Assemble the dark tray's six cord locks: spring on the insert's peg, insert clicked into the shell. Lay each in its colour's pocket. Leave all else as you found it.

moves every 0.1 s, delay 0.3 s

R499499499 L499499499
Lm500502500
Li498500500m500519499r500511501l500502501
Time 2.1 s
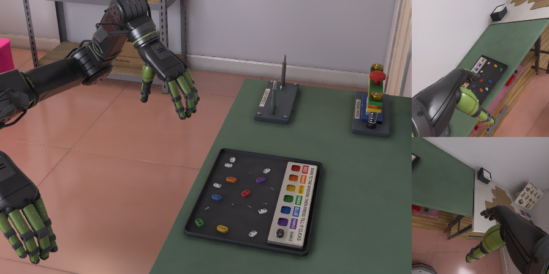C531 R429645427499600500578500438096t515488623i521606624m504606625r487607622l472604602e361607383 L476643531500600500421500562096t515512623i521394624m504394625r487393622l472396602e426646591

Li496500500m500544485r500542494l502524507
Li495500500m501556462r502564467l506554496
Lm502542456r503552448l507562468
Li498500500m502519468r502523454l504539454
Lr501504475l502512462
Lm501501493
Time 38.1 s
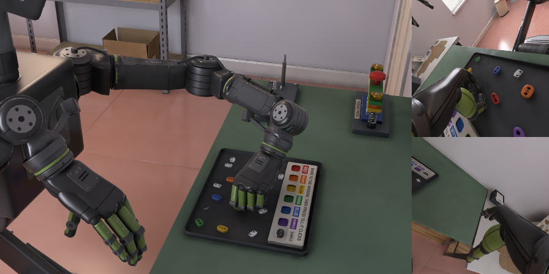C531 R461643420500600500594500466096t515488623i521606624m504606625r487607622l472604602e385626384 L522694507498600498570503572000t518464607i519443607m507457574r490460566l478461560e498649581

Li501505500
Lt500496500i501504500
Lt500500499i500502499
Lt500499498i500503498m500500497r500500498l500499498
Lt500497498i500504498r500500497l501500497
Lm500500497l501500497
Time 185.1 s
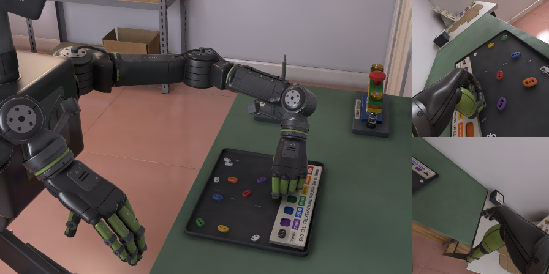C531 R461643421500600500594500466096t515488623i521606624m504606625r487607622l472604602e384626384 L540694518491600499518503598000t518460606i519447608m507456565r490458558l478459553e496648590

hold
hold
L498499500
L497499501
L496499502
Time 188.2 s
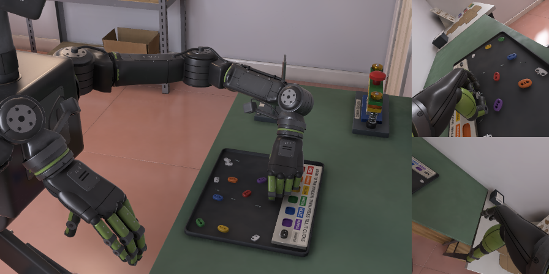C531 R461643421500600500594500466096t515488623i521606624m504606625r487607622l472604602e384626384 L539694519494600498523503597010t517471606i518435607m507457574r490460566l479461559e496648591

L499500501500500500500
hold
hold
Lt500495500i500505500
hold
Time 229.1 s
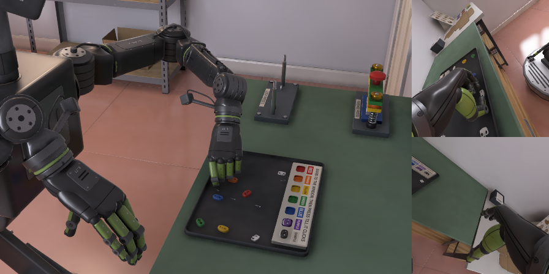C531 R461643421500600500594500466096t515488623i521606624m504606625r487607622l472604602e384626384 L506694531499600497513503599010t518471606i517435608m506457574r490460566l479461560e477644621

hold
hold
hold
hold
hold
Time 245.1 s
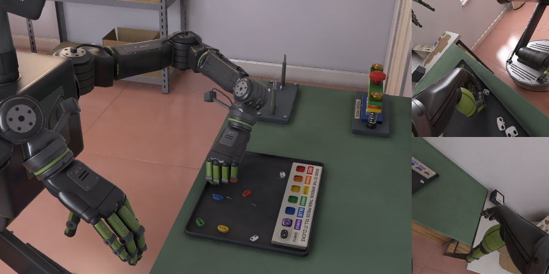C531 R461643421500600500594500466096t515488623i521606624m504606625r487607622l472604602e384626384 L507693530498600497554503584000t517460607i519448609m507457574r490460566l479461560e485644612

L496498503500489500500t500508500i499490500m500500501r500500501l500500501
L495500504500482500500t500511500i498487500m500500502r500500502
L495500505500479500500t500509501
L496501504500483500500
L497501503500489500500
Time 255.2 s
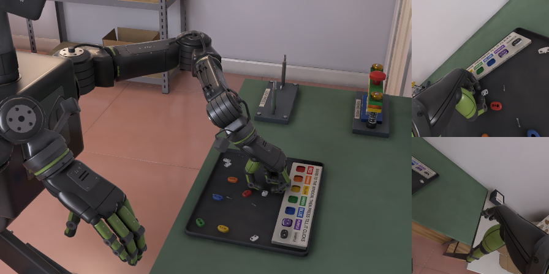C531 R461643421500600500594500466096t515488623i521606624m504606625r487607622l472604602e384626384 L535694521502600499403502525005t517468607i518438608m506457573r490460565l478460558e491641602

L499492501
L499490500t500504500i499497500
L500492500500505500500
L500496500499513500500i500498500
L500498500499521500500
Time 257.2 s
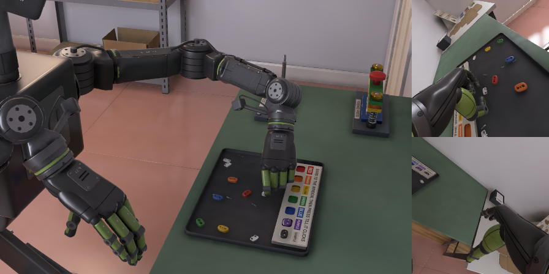C531 R461643421500600500594500466096t515488623i521606624m504606625r487607622l472604602e384626384 L535691519499600496525504597011t517471607i518435608m506457574r490460566l479461560e494645597

hold
hold
L500499501
hold
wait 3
L495501498500501501500
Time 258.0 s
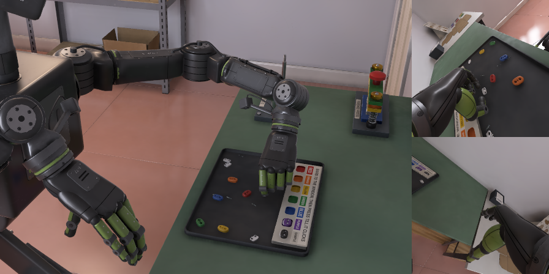C531 R461643421500600500594500466096t515488623i521606624m504606625r487607622l472604602e384626384 L535691519499600496533504594011t517471607i518435608m506457574r490460566l479461560e494645595

L491503497
L493505497
L497505500
L499504500
hold
L499500500
hold
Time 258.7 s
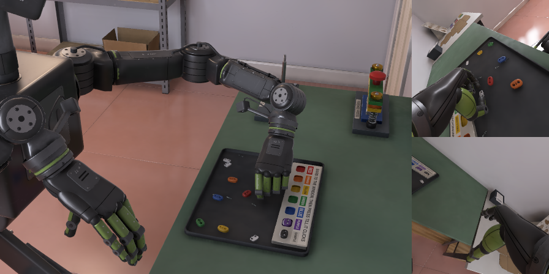C531 R461643421500600500594500466096t515488623i521606624m504606625r487607622l472604602e384626384 L533694518498600496534504594011t517471607i518435608m506457574r490460566l479461560e494647595

hold
L500499501
hold
hold
Lt500495500i500505500
hold
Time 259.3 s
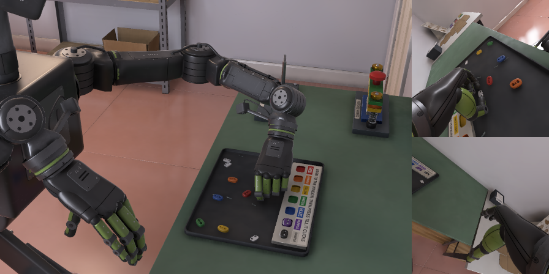C531 R461643421500600500594500466096t515488623i521606624m504606625r487607622l472604602e384626384 L533694518498600496534504594011t517471607i518435608m506457574r490460566l479461560e494647595

Li500505500
Li501506500
Lt500501499i500502499
Lt501499498i501504497m500500498r500500498l500500498
Lt501497497i501504496m500500497r500500497
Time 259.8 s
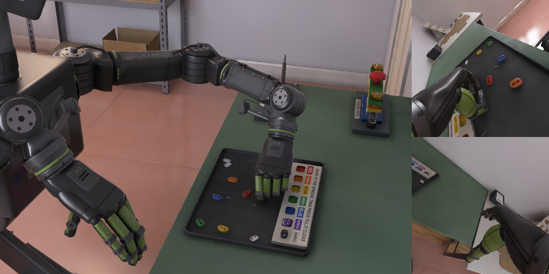C531 R461643421500600500594500466096t515488623i521606624m504606625r487607622l472604602e384626384 L533694518498600496534504594005t517468607i518439609m506457574r490460566l479461560e494647595

Lt501495498i501505498m500500497l501500497
Lt500495498m500500497r500500497
Lm500500497r500500497l501499497
Lm500500497
Lm500500497r499500497l500500498
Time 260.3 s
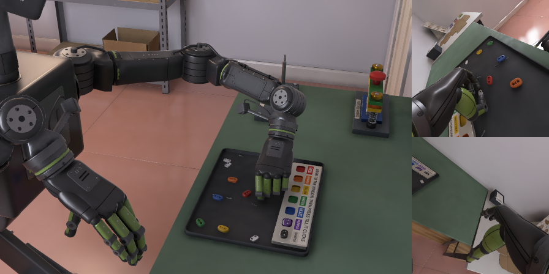C531 R461643421500600500594500466096t515488623i521606624m504606625r487607622l472604602e384626384 L533694518498600496534504594005t518468607i518440608m506457570r491460562l479461557e494647595

Lm500500497r499500497l500500498
hold
Lm500500497r500499498l500499498
hold
hold
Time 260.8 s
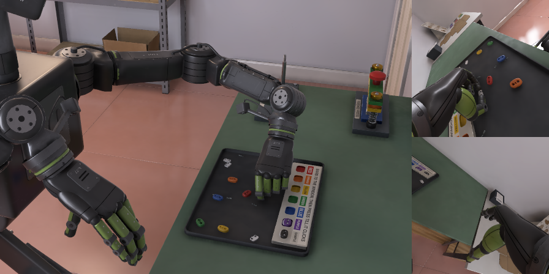C531 R461643421500600500594500466096t515488623i521606624m504606625r487607622l472604602e384626384 L533694518498600496534504594005t518468607i518440609m506457566r490460558l479460553e494647595

Lm500499498r500499499l500499499
hold
hold
L499497501m500499500r500499499
L499494500
L499490500
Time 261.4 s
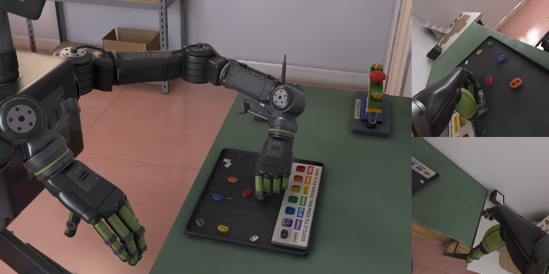C531 R461643421500600500594500466096t515488623i521606624m504606625r487607622l472604602e384626384 L533694518498600496534504594005t518468607i518440609m506456563r490459557l478458552e494647595

L506490500500498500500
L522494500501494500500
L526498500501492500500
L515499500
hold
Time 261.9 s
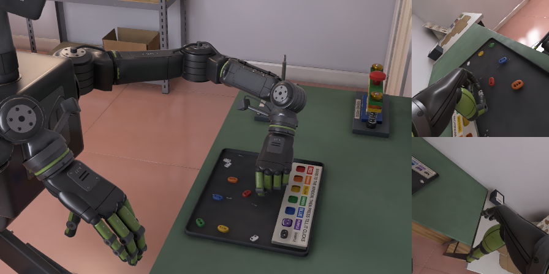C531 R461643421500600500594500466096t515488623i521606624m504606625r487607622l472604602e384626384 L535691518498600497531504595006t518468607i518440608m506455563r490458556l478458551e495646592

hold
L499499501
L500501500
L500503500
L500505500
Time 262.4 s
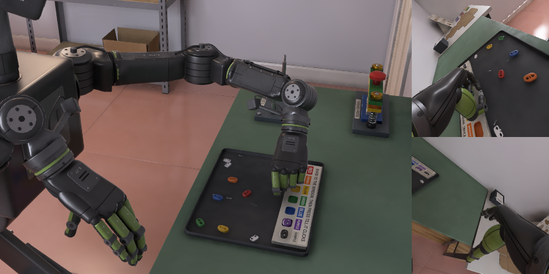C531 R461643421500600500594500466096t515488623i521606624m504606625r487607622l472604602e384626384 L541691518498600497526503597006t518468607i518440608m506455563r490458556l478458551e496645590

L501505500499500499500
L501503500
L501502501500500500500
L501501500
hold
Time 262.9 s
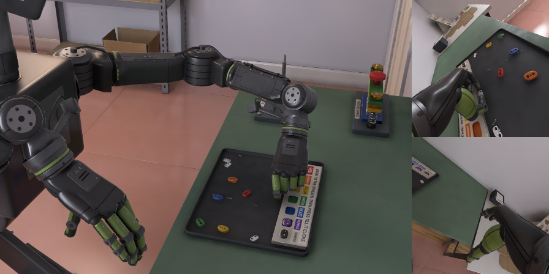C531 R461643421500600500594500466096t515488623i521606624m504606625r487607622l472604602e384626384 L542693517499600496526504597006t518468607i518440608m506455563r490458556l478458551e496647590

L500499500
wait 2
Lt500496498i501505498r500499500
Lt500499499i500502499
Lt500501500i500499500r500501500
Lt500503501i500497500r500501500
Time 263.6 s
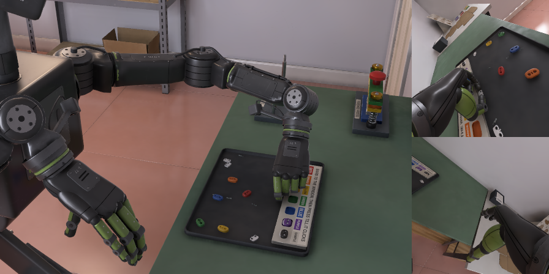C531 R461643421500600500594500466096t515488623i521606624m504606625r487607622l472604602e384626384 L542694517499600497526503597006t518468607i518440609m506455563r490458556l478458551e496647589

Lt500504501i500497500
Lt500501500i499496500m500501504r500501502l500501502
Li499498499m500502507r500501506l500501503
Lt500499499m500502508
Lm500500506l501501505
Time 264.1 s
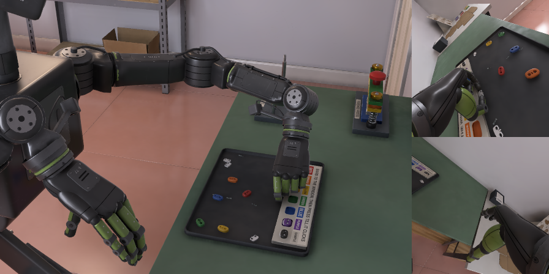C531 R461643421500600500594500466096t515488623i521606624m504606625r487607622l472604602e384626384 L542694517499600497526503597010t518471608i518437609m506455563r490458556l478458551e496647589

Lm500499504r500500502
Lm500500502r500500502
Lm500500502l500501502
L499498501r499500502
L499496501r499500502
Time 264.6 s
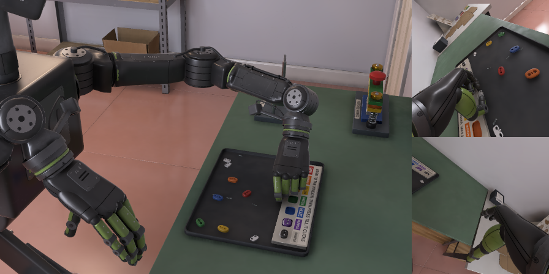C531 R461643421500600500594500466096t515488623i521606624m504606625r487607622l472604602e384626384 L542694517499600497526503597010t518471607i517435608m506457573r491459563l479460558e496647589

L500492500l500500501
L499490500500501500500e501492499
L493489495500507500500
L485490489500515500500t500495500i501505500
L476492481500524500500
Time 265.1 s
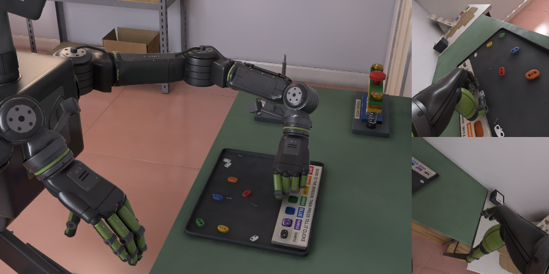C531 R461643421500600500594500466096t515488623i521606624m504606625r487607622l472604602e384626384 L542691517499600497527503596009t518471607i517435608m506457574r490459565l478461559e496645589

L470495476500530500500i501505500
L472500478500528500500i500505500
L479503484500521500500t500499500
L488502492500512500500t500499500
Lt500498500
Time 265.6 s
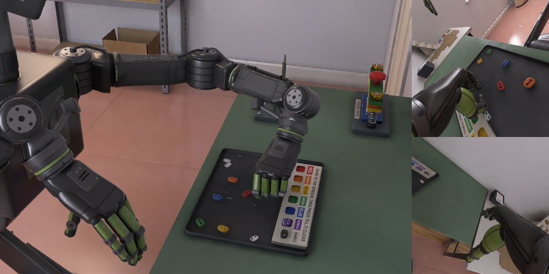C531 R461643420500600500594500466096t515488623i521606624m504606625r487607622l472604602e384626384 L530689508498600497564503577002t518466607i518441608m506457574r490459565l478461560e499645578

L499500501t500500499i500502499
Lt500498500i500501500
Lt500498498i501503498
Lt500499500i500499500
Li500499500
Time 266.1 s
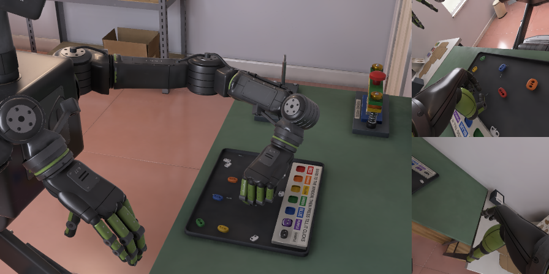C531 R461643420500600500594500466096t515488623i521606624m504606625r487607622l472604602e384626384 L527690505498600497572503570000t518463606i519444608m506457574r490459565l478461560e499646575

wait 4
L499498501
hold
hold
hold
L496505505499497501500e497500512
L492510509499493501500e496503521
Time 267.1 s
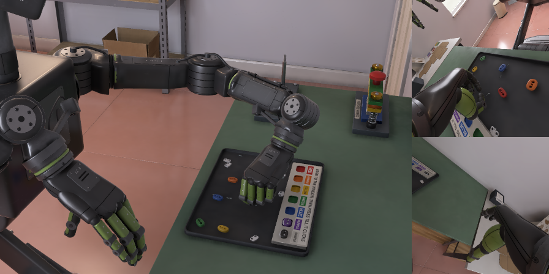C531 R461643420500600500594500466096t515488623i521606624m504606625r487607622l472604602e384626384 L527690505498600497572503570000t518463606i519443608m506457574r490459565l478461560e499646575

L494509508
L498506503
L500504500
L499503500
hold
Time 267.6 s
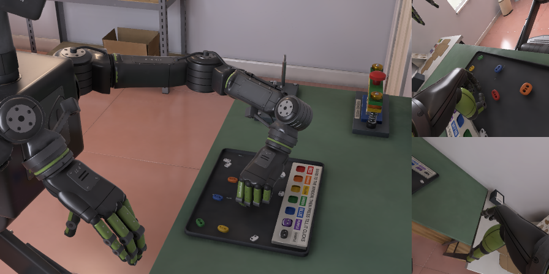C531 R461643421500600500594500466096t515488623i521606624m504606625r487607622l472604602e384626384 L525693508497600496567505574000t518463606i519443608m506457574r490459565l478461560e498647581

hold
hold
Lt500496500i500504500
hold
Lt500496500i501505500
Lt500497500
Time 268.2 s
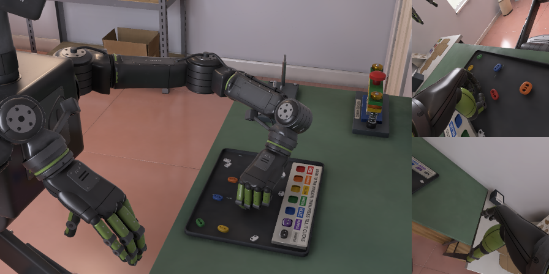C531 R461643421500600500594500466096t515488623i521606624m504606625r487607622l472604602e384626384 L525694508497600497567505574000t518462606i519444608m506457574r490459565l478461560e498647581

Lt500499499i500502499l501500499
Lm500500497r500500498l501500498
Lt500497498i500503498r500500497l501500497
Lm500500497
Lm500500497r500500497l500499498
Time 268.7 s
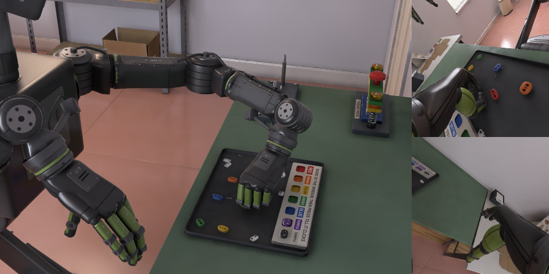C531 R461643420500600500594500466096t515488623i521606624m504606625r487607622l472604602e384626384 L525694508497600497567505574000t517460606i519447608m506457573r490459565l479461559e498647581

L500498501
L500497501
L499494501
L499490500
L499490501
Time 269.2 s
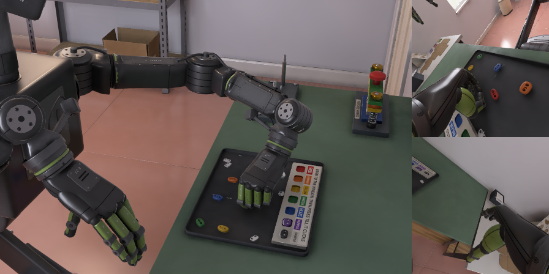C531 R461643420500600500594500466096t515488623i521606624m504606625r487607622l472604602e384626384 L526694508497600497567505574000t517460606i519447608m506456569r490459561l479460556e498647581

L499494501
hold
L500499500
hold
hold
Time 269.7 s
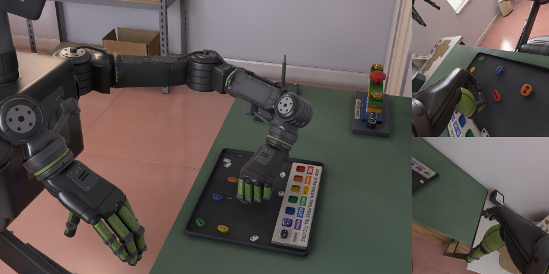C531 R461643420500600500594500466096t515488623i521606624m504606625r487607622l472604602e384626384 L525691508497600497567505574000t517460606i519447608m506457569r490459561l479460556e498646581

L503497505500495501500
L507495510501489501500
L512494515502482502500
L516494519502476503500
L519498521502474503500
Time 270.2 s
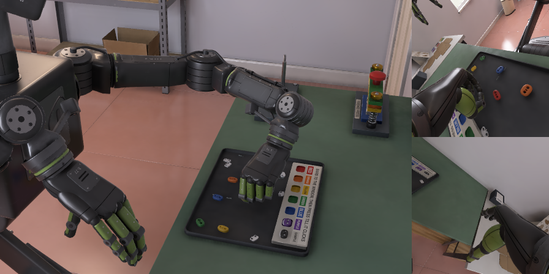C531 R461643420500600500594500466096t515488623i521606624m504606625r487607622l472604602e384626384 L527690509496600497561505579000t517460606i519447608m506457569r490459561l479460556e498646583

L518502521502475503500e493496521
L514505517501480502500
L509504511500486501500
L504502505500493501500
L501500502
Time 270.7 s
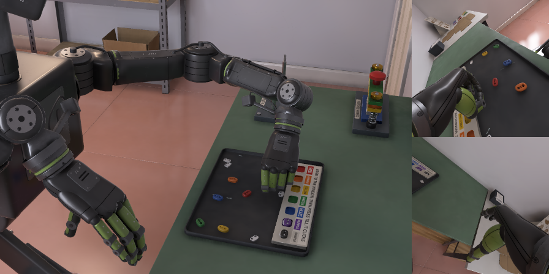C531 R461643421500600500594500466096t515488623i521606624m504606625r487607622l472604602e384626384 L536690519491600498522504597000t517460606i519447608m506457569r490459561l479460556e495644594

hold
hold
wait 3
L499501497500498500500
L498504495500497500500
L498505496
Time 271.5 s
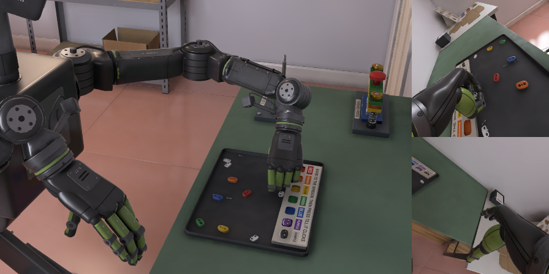C531 R461643421500600500594500466096t515488623i521606624m504606625r487607622l472604602e384626384 L537691520491600498516504599000t517460606i519447608m506457569r490459561l479460556e494645595

L499505499
L499504500
hold
L500500500
L501500500
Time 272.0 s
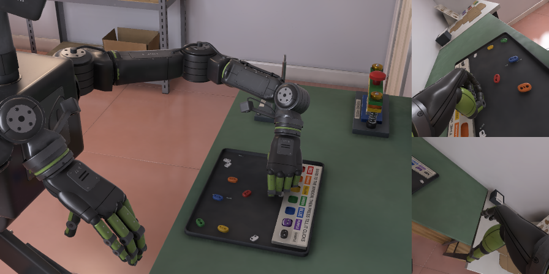C531 R461643421500600500594500466096t515488623i521606624m504606625r487607622l472604602e384626384 L537694519490600498513503599000t517460606i519447608m506457569r490459561l479460556e494646595

L502500500
hold
hold
hold
hold
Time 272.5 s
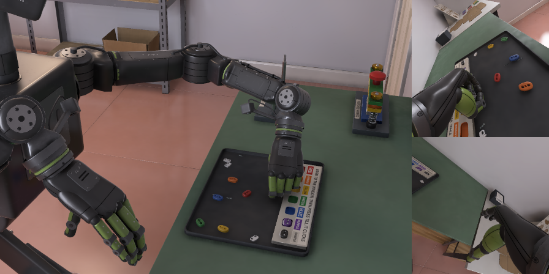C531 R461643421500600500594500466096t515488623i521606624m504606625r487607622l472604602e384626384 L538694519490600498513504599000t517460606i519447608m506457569r490459561l479460556e495646594

hold
L498499501
hold
L499499500
L501499500
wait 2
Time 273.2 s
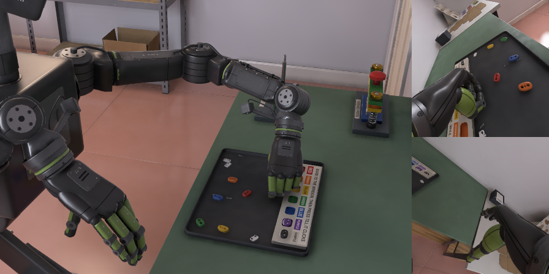C531 R461643421500600500594500466096t515488623i521606624m504606625r487607622l472604602e384626384 L537694519490600498513504599000t517460606i519447608m506457569r490459561l479460556e495646594

hold
hold
L500499500
hold
L500499500
L501499500
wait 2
L500499500
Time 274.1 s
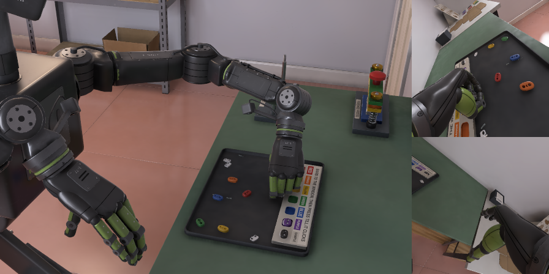C531 R461643421500600500594500466096t515488623i521606624m504606625r487607622l472604602e384626384 L538694518490600498513504599000t517460606i519447608m506457569r490459561l479460556e495646593

L501499500
L501499500
L501499500
hold
hold
hold
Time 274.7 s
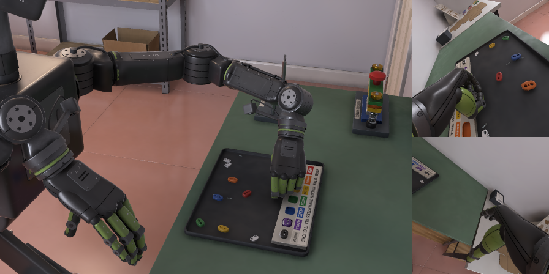C531 R461643421500600500594500466096t515488623i521606624m504606625r487607622l472604602e384626384 L539694518490600498513504599000t517460606i519447608m506457569r490459561l479460556e495646592

hold
L500499501500501500500t502495498i501504498m500500498r500499498l500500498
L501499500500502500500t502495497i501505497m500500497
L502499500500502500500r500499497l501499498
L502499499500502500500m500500497r500499497l501499498
